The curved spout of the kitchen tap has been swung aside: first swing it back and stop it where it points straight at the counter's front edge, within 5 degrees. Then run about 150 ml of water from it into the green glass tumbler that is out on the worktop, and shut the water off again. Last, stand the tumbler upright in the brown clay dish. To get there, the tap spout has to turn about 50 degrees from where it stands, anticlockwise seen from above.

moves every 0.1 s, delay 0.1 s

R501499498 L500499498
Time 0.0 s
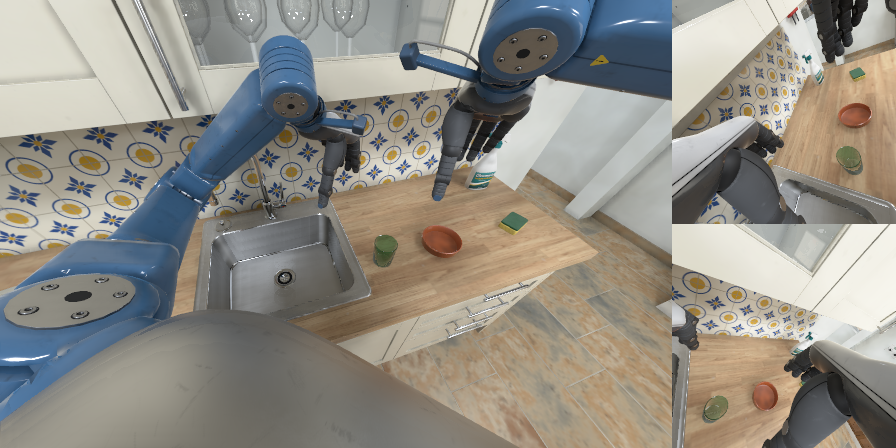C546 R556565354500600501547499588136t521485675i530648677m506649678r482650673l460647646e642516275 L501585370500600499453499412136t521515675i530352677m506351678r482350673l460353646e400592365

Rt500503501i500497501m500496500r500496500l500497501 L504504497500502499500t500497501i500503501m500504500r500504500l500503501e495500497
R500499498t500507501i500493501m500493500r500493500l500495503 L510512494499504497500t500493501i500507501m500507500r500507500l500505503e490504494
R500505498501499502500t500510501i500490501m500490500r500490500l500493504 L517523491497508495500t500490501i500510501m500510500r500510500l500507504
R501516498502497505500t500510500i500490500m500490500r500490500 L524534488496511492500t500490500i500510500m500510500r500510500
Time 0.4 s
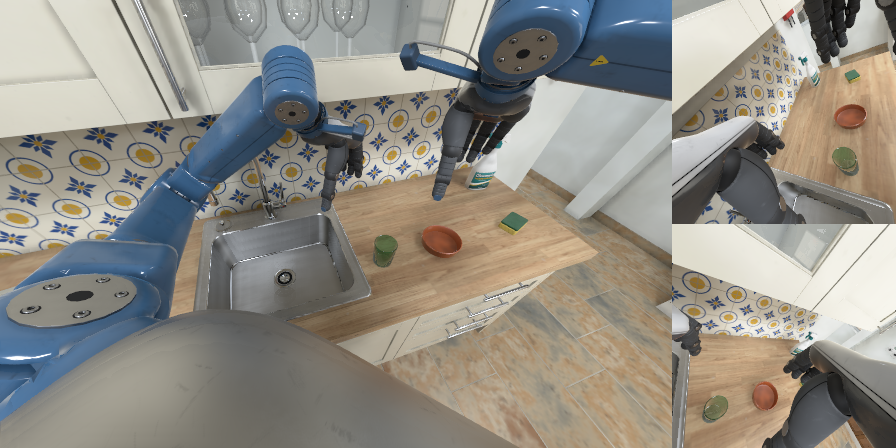C546 R556565354499600501547500588128t521492677i530640678m506642678r482642673l460642649e643517275 L505590368503600497447499415127t522508677i530360678m506358678r482358673l460358649e397593363

R503530499503495509500t500505500i500496500m500495500r500495500l501494503 L529542486496514490500t500490500i500509500m500511500r500510500l501506503
R503542501504493513500t500504500i500496500m500495500r500495500l500497501 L530546485495514488500t500490500i500509500m500511500r500510500l501506503
R502547504505492515500t500505501i500499500m500499500r500497500l500497501 L524546486494512487500t500490500i500510500m500511500r500511500l500508503
R501546506505492515500t500511501i500495500m500497500 L515544488494509487500t500489500i500510500m500510500r500511500l500508503
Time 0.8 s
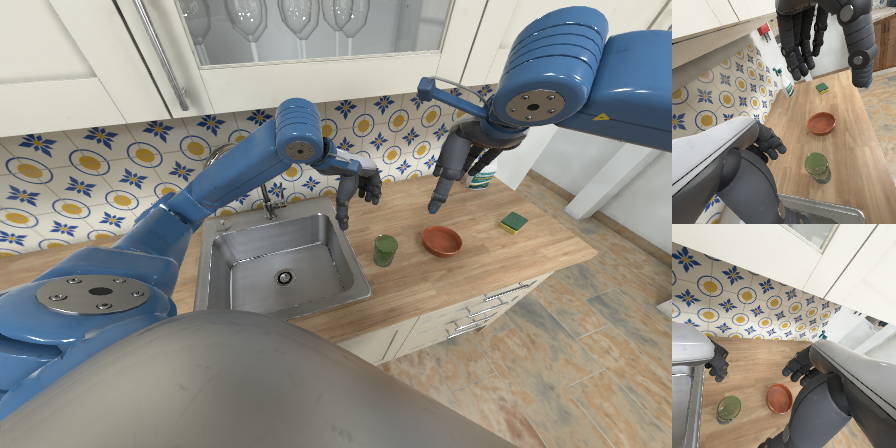C546 R556581356483599505538502593114t521499677i530634678m506635678r482634673l461633653e652533269 L517608363515598488432501427101t522495677i530372678m506373678r482371673l461367653e391607353

R499541508505493514500t500501500i500499500 L506542490494507487500t500489500i500511500m500510500r500511500l500507502
R498536508504494512500t500503500i500499500m500498500 L496536492494503487500t500489500i500510500m500510500r500510500l500508501
R498532509504495511500t500495499i500501500 L487530494494500488500t500490500i500511500m500511500r500510500l500509501
R499530509504495511500 L483526495494498489500t500497500i500501500m500501500r500505500l500509500
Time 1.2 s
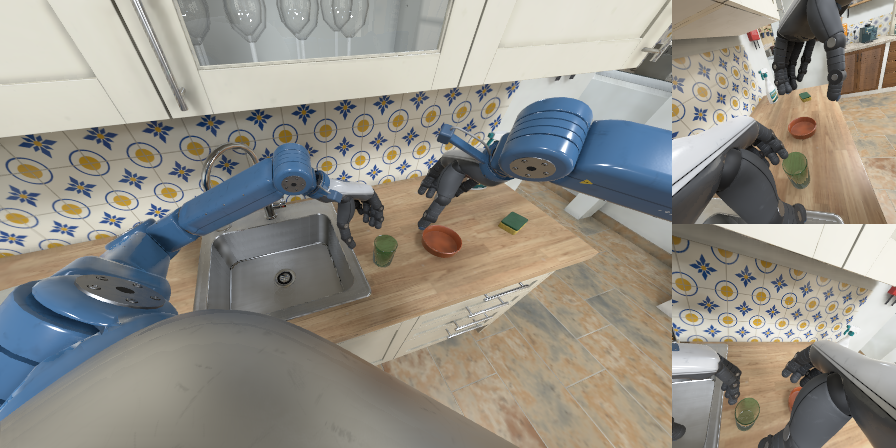C546 R554596360467594507528503596108t521504677i530632678m506633678r482634673l462631654e658551262 L517623359530593478428507431074t522481677i530386678m506386678r482385673l461378655e375613337

R499529509504495510500 L482524496494497491500t500487499i500506499m500503499r500504500l500508500
R500527508503496509500 L481518498495495493500t500501500i500502500m500502500l500501500
R499525507503497508500 L479514499495495494500t500501500i500501500m500501500l500501500
R499524507503497508500e502522492 L478512499495495494500t500503500i500500501m500502500l500502500
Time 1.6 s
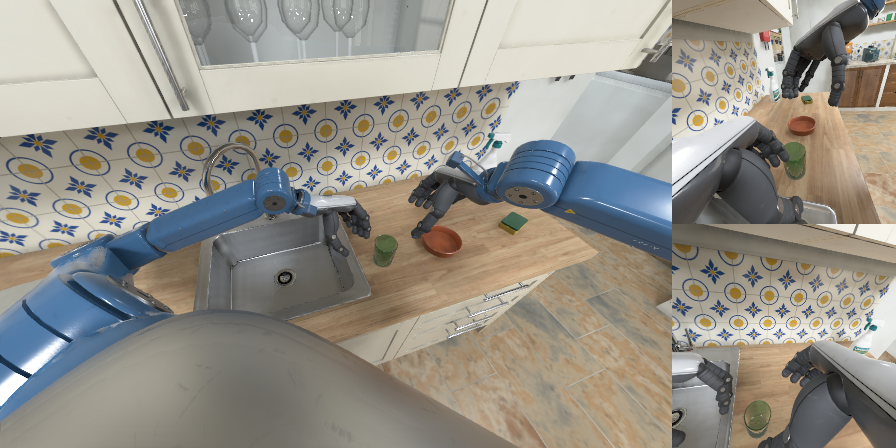C546 R553607364455589507521502598111t521500676i530633678m506633678r482634673l462631654e660563258 L510630359542587472433509427067t522478677i530389678m506389678r482389673l461384655e360609323

R499524507503497508500 L478512499495495495500i500501500m500501500
R498523506503498506500 L478510499496494495500t500499500i500501500l500501500
R498523504502498505500 L478509500496494496500e483497472
R498522503502498504500 L477508500495494496500e490510467
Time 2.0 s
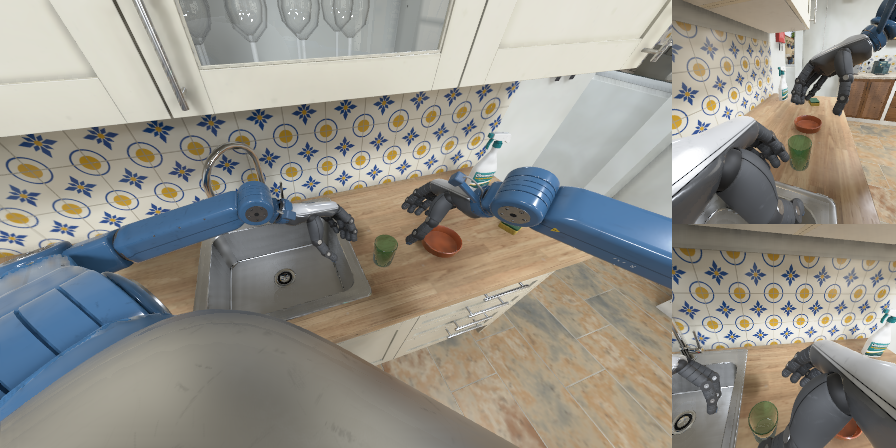C546 R551616367447585508516501599111t521500676i530633678m506633678r482634673l462631654e661570256 L502634359551581471440509421066t522477676i530390678m506389678r482389673l461386655e349603311

R498522503502499504500 L478508499495495496500e495521463
R497521503502499504500 L476509499495494496500e499528458
R497519501 L471511499494493495500e503536447
R497517500 L465513500493492494500e503531442
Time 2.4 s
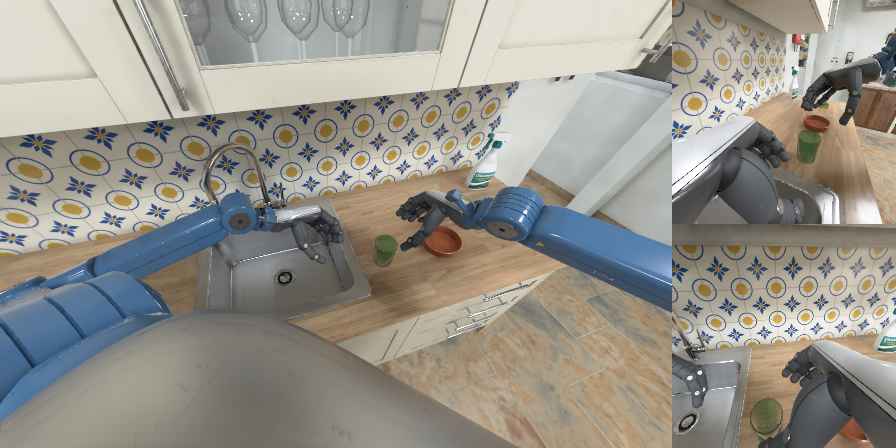C546 R550624369443582508514500599111t521500676i530633678m506633678r482634673l462631654e660576255 L493637360558576470447508416066t522477676i530390678m506389678r482389673l461386655e347610298

R497514499 L459516499491490493500
L453518500490488492500
L448520500489488490500
L447520500489487490500
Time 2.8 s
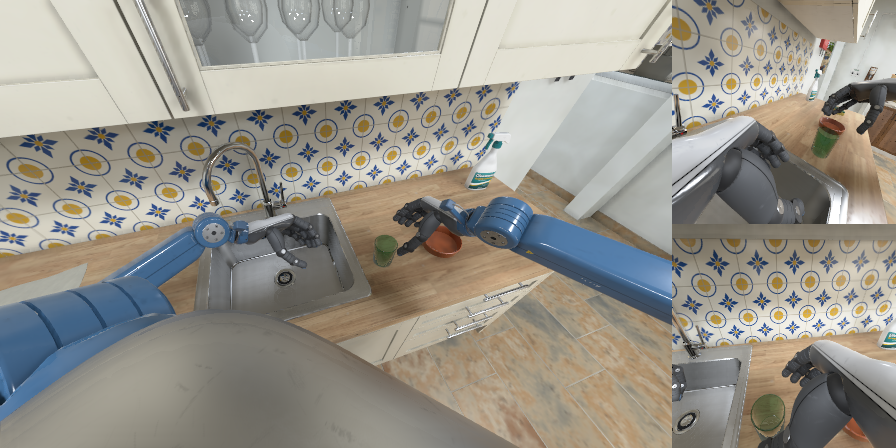C546 R549629369443582508514500599111t521500676i530633678m506633678r482634673l462631654e659580255 L473645361573563472463501407066t522477676i530390678m506389678r482389673l461386655e348619264

L447519500489487489500
L446516501490487489500
L445511502492487488500
L444504503493487487500
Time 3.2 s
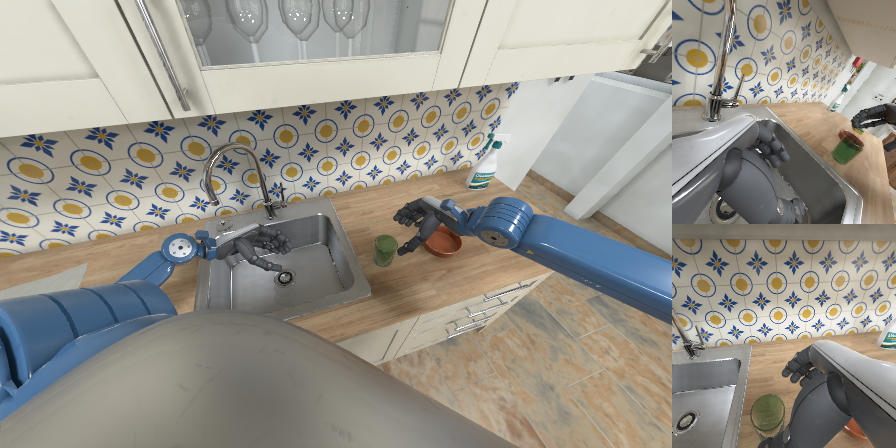C546 R549629369443582508514500599111t521500676i530633678m506633678r482634673l462631654e659580255 L451650363586547481482493402066t522477676i530390678m506389678r482389673l461386655e353623242

L444498504495488486500
L445491506497488485500
L447485508499489484500
L450479509502490484500
